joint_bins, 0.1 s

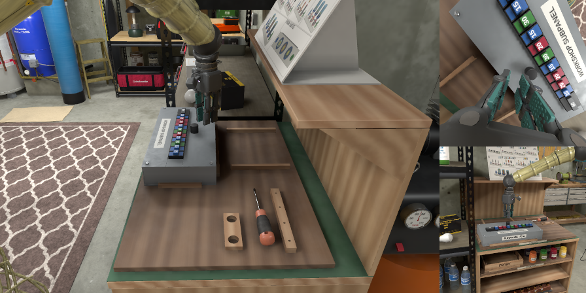R joints 125 11 41 83 -46 -62 32, 835 -16 142, 0 -1 -100, -23 97 -1, 21. Torso joints 644. Camera 472 -842 558, 38 77 -50, 90 -44 1

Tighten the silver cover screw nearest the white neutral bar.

122 127 136 122 122 121 97 47 127
